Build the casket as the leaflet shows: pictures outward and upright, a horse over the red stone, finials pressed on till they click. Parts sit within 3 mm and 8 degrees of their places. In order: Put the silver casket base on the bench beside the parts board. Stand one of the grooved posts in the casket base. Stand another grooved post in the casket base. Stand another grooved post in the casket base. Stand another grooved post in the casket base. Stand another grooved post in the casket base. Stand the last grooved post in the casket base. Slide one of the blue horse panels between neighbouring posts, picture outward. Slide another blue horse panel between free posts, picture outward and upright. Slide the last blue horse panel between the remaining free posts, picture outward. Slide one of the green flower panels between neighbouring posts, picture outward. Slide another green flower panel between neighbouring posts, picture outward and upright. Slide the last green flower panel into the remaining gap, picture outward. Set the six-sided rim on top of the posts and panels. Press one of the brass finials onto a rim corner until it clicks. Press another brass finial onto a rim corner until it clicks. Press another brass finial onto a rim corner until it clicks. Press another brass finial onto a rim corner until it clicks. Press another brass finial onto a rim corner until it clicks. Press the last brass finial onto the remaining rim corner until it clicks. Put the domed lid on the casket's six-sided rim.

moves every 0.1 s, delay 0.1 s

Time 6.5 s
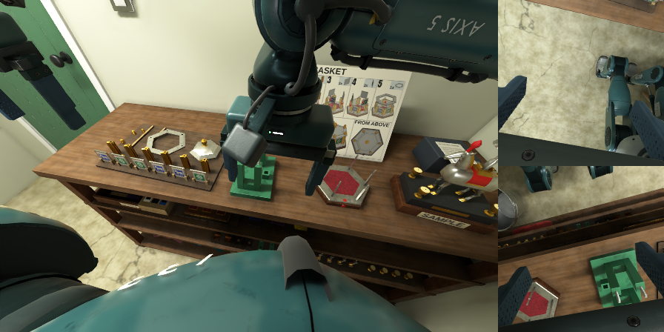C547 R509561292500600500403500522110e584517289 L422544311499600499597500477110e376507254 E513547

hold
R504502504 L504504500
R511506510500500500460 L512509500
R520510519500500500460 L522516500
R528514527500499500460 L530523500
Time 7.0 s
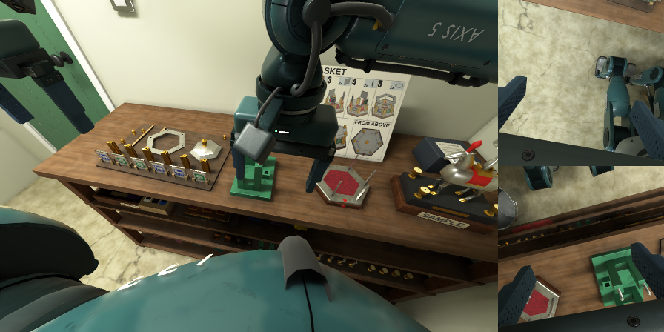C547 R513563296500600500403500522092e588519289 L427548310499600499597500477110e378505255 E513547

R533518532500499500460 L537529500
R536519535500499500460 L542533501501500500500
R537519537500500500466 L542533500
R538520537500500499500 L537529500
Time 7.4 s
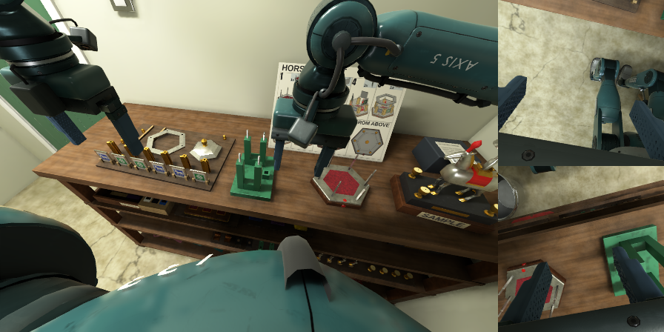C547 R527571311499600500402499521056e598527285 L443561310499600500597501477110e385496264 E513547

R537520536500499499500 L529522500
R537520536 L521516500
R537520536 L512510500
R537522536e508509495 L505504501
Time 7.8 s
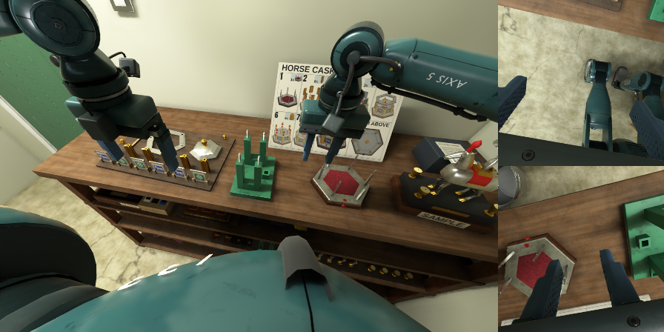C547 R543580326500600499402500520040e604533282 L452568309499600500597501477110e392491271 E513547

R533522533501499500500
R530522530
R523521523
R515518515
